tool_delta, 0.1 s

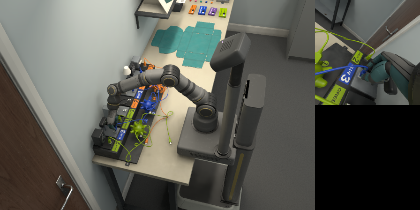R -320 1362 993, 7 100 0, -44 3 -90, 2, tips 9 28 104, 14 49 105, 6 37 57. Base. Camera 1491, -5 77 64, 100 7 0

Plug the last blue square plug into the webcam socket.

R497502500511505503498t502507498i501495498m500500500 B500500500
